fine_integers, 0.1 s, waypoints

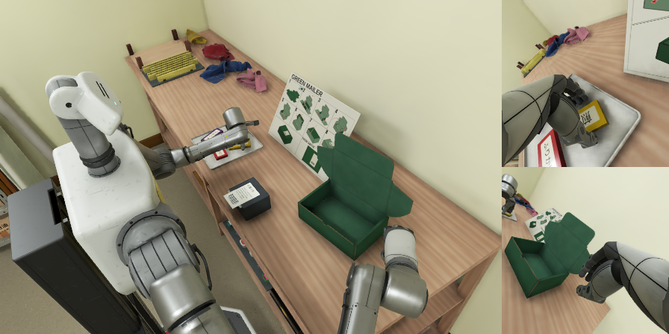R 576 -344 211, 36 31 -88, 67 57 47, 16, tips 16 34 134, 25 66 135, 6 67 135, -11 68 131. L 596 503 22, 0 0 -100, -42 -91 0, 71, tips 11 -7 134, 25 -95 135, 7 -95 135, -12 -95 131. Base. Camera 92 -659 1016, 30 67 -68, 85 -51 -13
57648,-34441,21122,11997,26037,6567,1578,1592,3448,13395,2476,6624,13510,609,6667,13498,-1093,6772,13098,59599,50275,2162,-30694,6690,30,7138,1145,-700,13394,2506,-9457,13523,671,-9458,13501,-1168,-9545,13133,0,0,0

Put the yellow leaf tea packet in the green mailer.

57633,-34485,21117,12000,26124,6445,1592,1586,3407,13491,2476,6643,13516,608,6740,13534,-1095,6766,13101,59603,50279,2179,-30697,6688,26,5138,1362,-1805,13394,2505,-8178,13523,668,-8302,13503,-1166,-8381,13132,-2,4,0
